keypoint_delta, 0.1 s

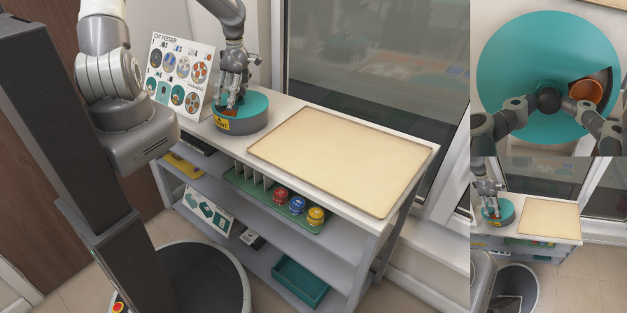R -34 523 1025, -1 100 1, -58 0 -81, 26, tips 0 -25 175, 30 103 173, 0 23 178, -30 94 176. Base. Camera 649, -6 63 78, 100 9 0

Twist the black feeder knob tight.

R500500498502500479503500522t500512496i500504498m500481493r500500500 B500500500
